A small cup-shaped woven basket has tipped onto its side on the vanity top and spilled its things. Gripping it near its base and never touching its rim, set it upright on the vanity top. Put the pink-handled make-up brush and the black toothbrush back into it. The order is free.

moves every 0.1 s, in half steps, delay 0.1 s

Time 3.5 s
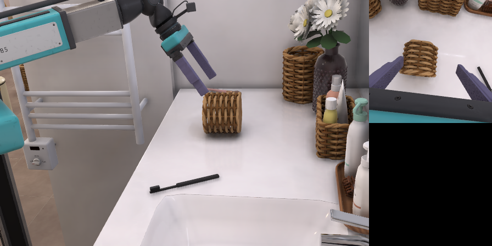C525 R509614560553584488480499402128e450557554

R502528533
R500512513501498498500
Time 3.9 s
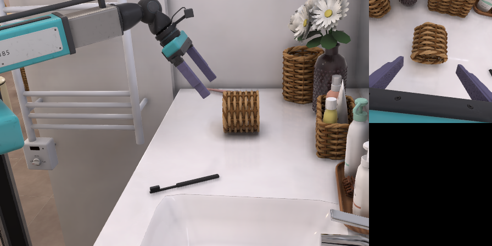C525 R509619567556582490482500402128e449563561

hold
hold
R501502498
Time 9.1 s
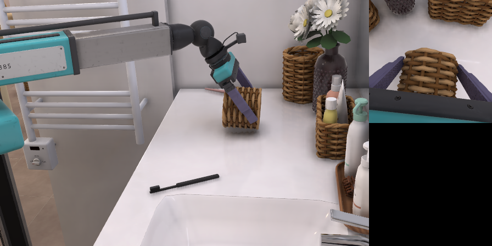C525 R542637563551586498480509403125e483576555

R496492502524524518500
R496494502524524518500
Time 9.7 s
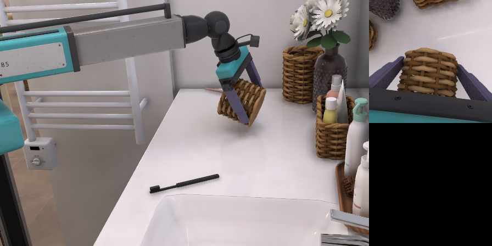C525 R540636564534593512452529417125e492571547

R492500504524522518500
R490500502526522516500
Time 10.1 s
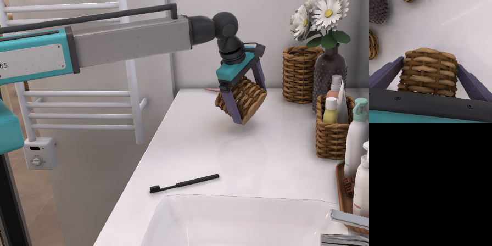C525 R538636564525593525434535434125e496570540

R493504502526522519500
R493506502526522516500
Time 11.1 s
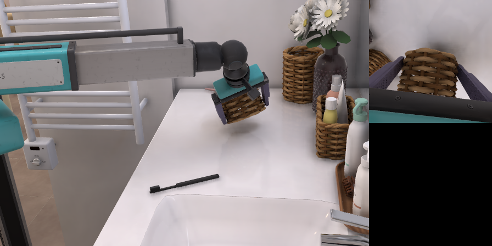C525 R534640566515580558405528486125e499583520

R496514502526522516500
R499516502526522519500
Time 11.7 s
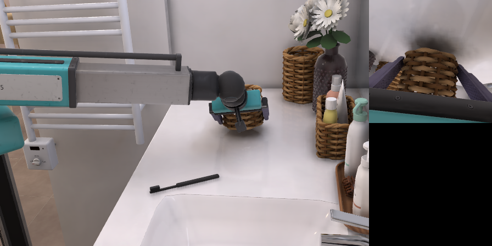C525 R533646566519564575402509518125e495597511

R501522498512512510500
R501518498
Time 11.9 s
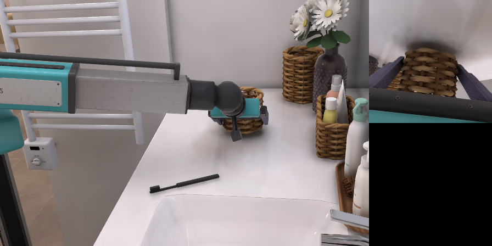C525 R533648566521559578403502525125e493602509

R500512500
R499506502
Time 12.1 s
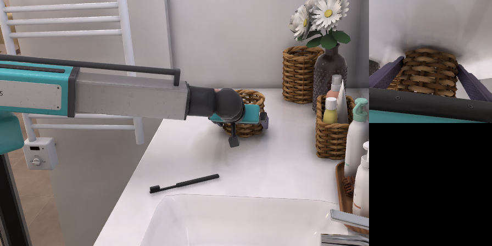C525 R533650566522558579404500527125e493605509

R499502502500500500500
hold
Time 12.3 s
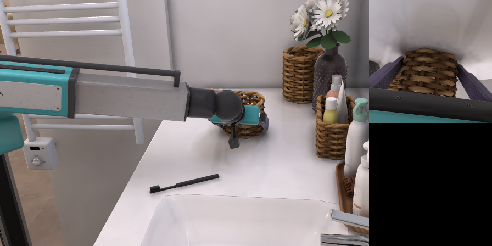C525 R533651566522557579404500527125e493605509

hold
R500502500500500503510
hold
R498496493
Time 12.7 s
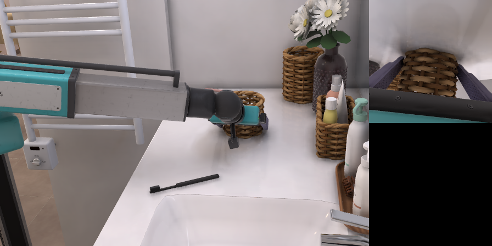C525 R533651566523557579404500527125e493605509

R494486476
R489472460500500500500
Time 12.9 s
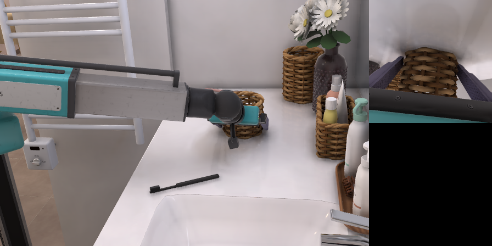C525 R532650565522557579404500527128e493605508

R486462447
R481458438497504503500
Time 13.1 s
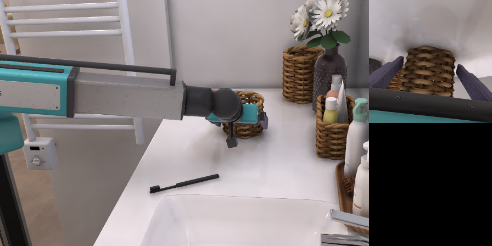C525 R531646560522557579404500527128e491602505

R475456433494512508500
R466460431490520512500
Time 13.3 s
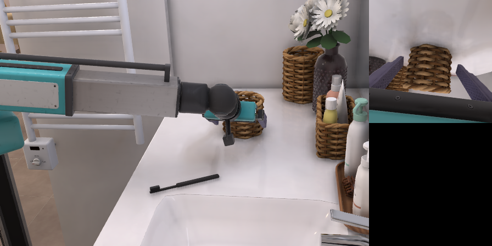C525 R529642553523559577405499530128e489598499

R456466430484526516500
R451472428483530517500
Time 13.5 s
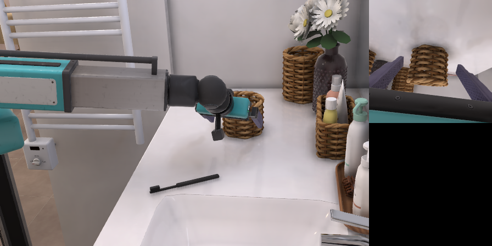C525 R525638546527563573407496538128e483592495

R443474422483530517500
R437476416483530517500
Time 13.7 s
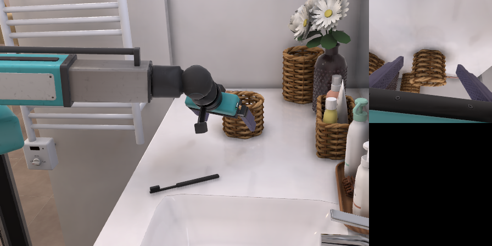C525 R519635538530570565413493548128e475585493

R434476414483530517500
R432480413483528517500
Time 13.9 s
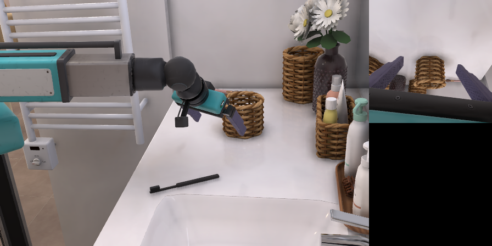C525 R512632529533575557419491559128e466579490

R431482411483528517500
R431486411483528517500
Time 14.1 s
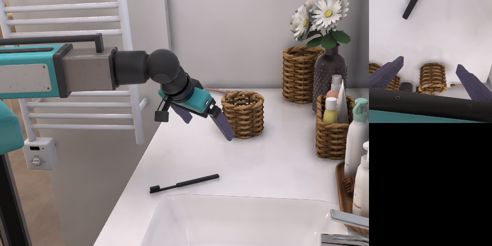C525 R504630519534580549427490567128e458574487

R431492414483528517500
R437496419483530517500
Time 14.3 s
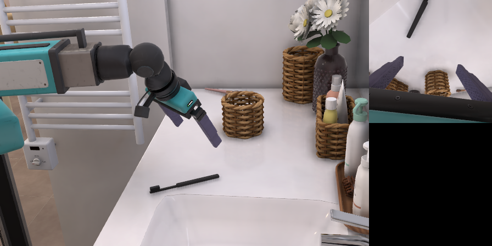C525 R497628510534585541435490575128e450570484

R443502424483530517500
R451510436482530519500
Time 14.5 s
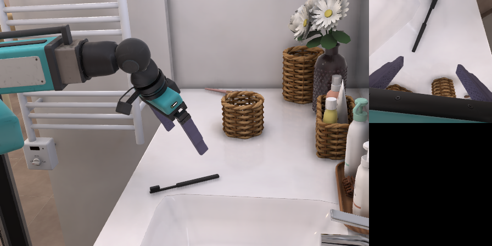C525 R490628501533589532445491583128e444567482

R461518444482530519500
R475526458484526516500
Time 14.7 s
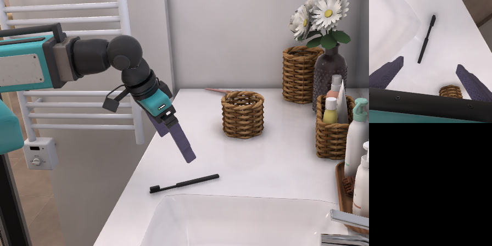C525 R485629495530593522455493589128e440566481

R488534474490518512500
R496530486494510508500
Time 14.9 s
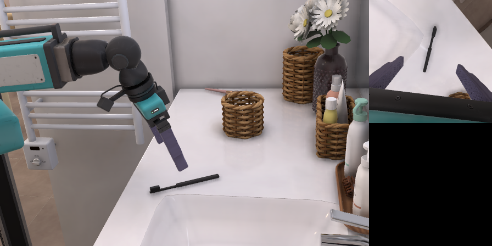C525 R482632491527595515464495593128e439566482

R499516494496504505500
R500504500
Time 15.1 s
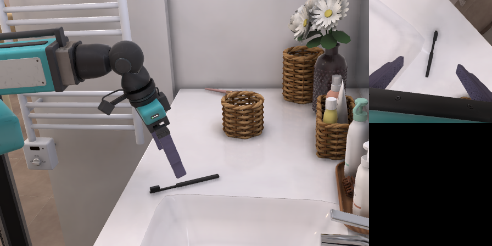C525 R482635489525596513467496594128e440568483

hold
hold
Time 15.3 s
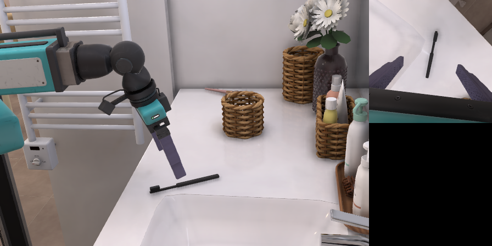C525 R482635489524596512467496594128e440568483

hold
R502518504498502496460
R505538509498504493460
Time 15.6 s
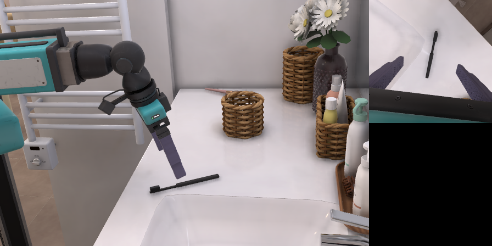C525 R482635489524596512467496594128e440568483

R510552510498504493460
R512552507497502495500
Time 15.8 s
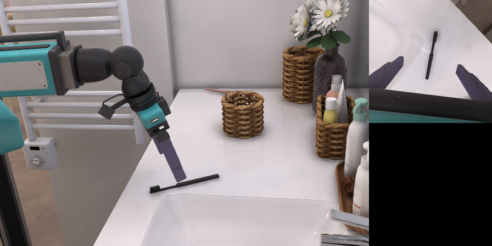C525 R482639491527596511468498595128e439572485

R512546507498502496460
R511536506498500499460
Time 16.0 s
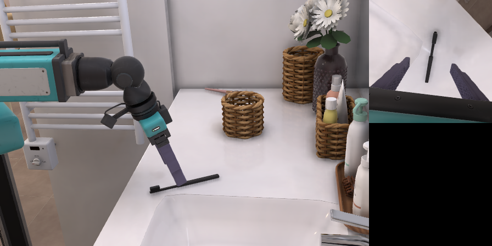C525 R484645491529595510469500595088e439577486

R509526502500500500461
R507520501
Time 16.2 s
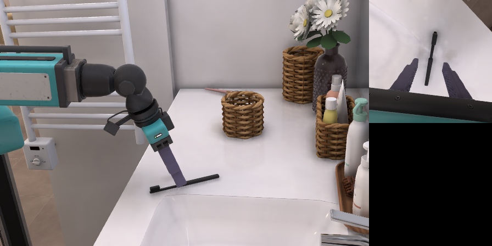C525 R485649492529595509469500595049e439580487

R506516502
R503514503
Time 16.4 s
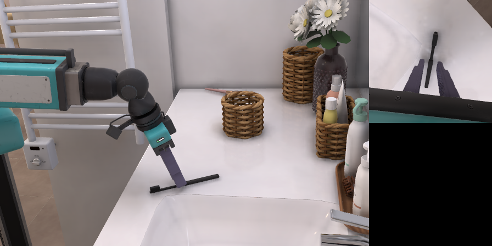C525 R485651492529595509469500595030e440582487

R502508501
hold
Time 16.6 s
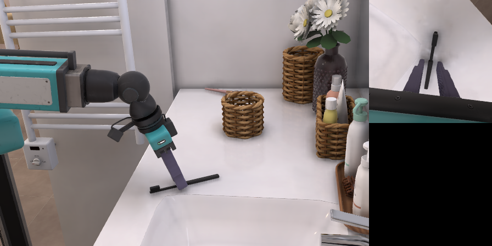C525 R486653492529595509469500595030e441583487

hold
R500500500500500500470
hold
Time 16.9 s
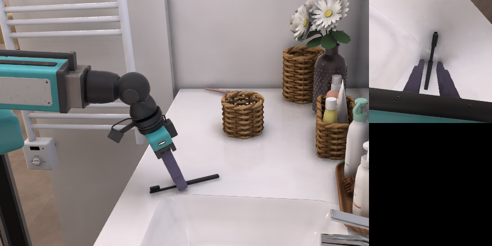C525 R486653492529595509469500595030e441584487

hold
hold
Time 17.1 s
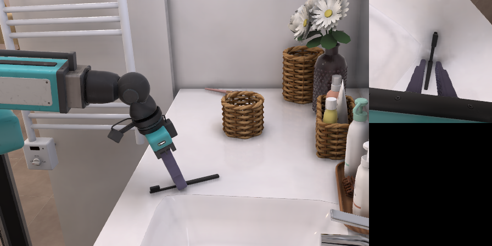C525 R486653492529595509469500595014e441584487

hold
hold
R503496500
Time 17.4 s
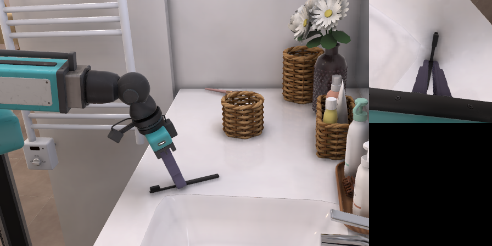C525 R486653492529595509469500595011e441584487

R505478504496496502500
R505458509492490504500
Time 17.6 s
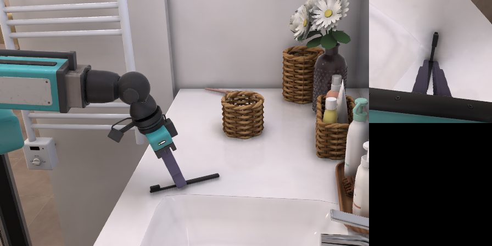C525 R486652492529595509469500595011e441583487

R509452518488482505500
R514454524482474509500
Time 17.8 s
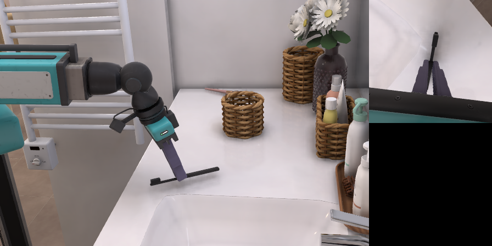C525 R487647494527596507464503593011e442579489

R520458529478470511500
R523458535478472511500
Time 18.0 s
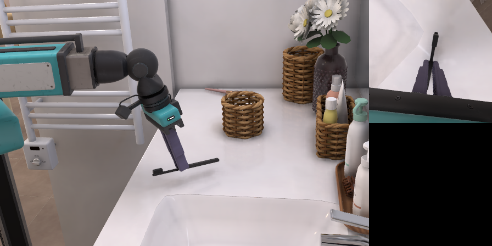C525 R488642497523597503455509589011e446575493

R525456539480472509500
R527454543480472509500
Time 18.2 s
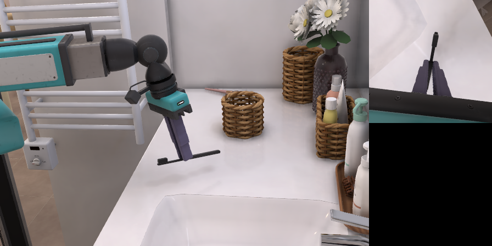C525 R491637501520598497445514583011e451570499

R531454547480470509500
R535454552480470509500
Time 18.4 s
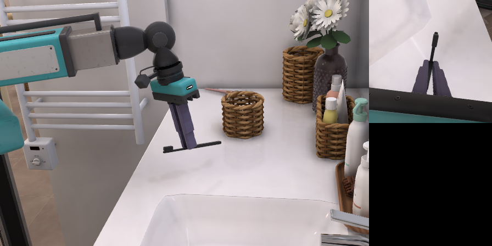C525 R494632505517598491436518575011e456566506

R535454555480472509500
R538452557478472508500
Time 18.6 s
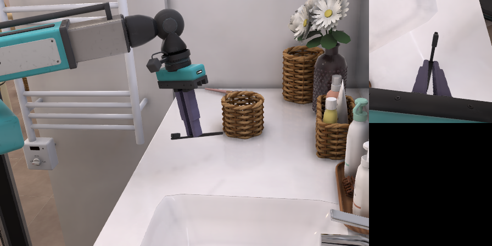C525 R498627511515598486428521566011e461562514

R540452559478472508500
R541454560480472509500
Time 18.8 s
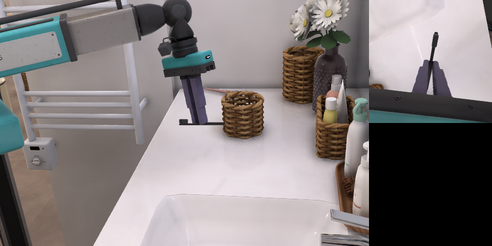C525 R502622517514597479420523556011e467558524

R541454563480470509500
R541456563478470511500
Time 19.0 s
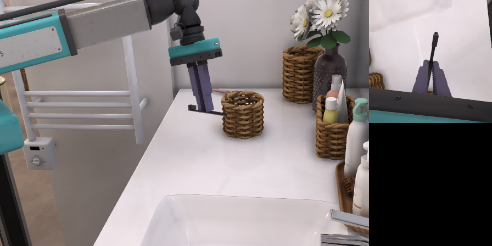C525 R506617524513595473414524545011e472554533

R541458563478472511500
R543460561480472509500
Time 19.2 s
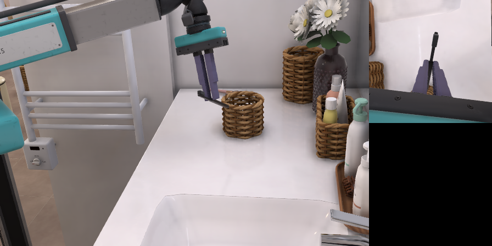C525 R510612531512593466409524533011e477551543

R541462560480472509500
R540464559480472509500
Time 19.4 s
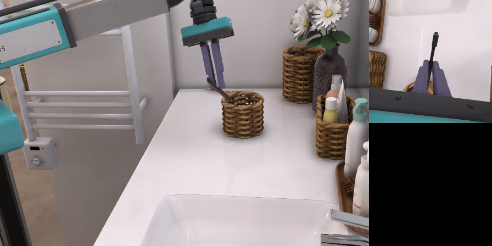C525 R515608537513591461405523522011e482548553

R539468556480470509500
R539472553480470509500
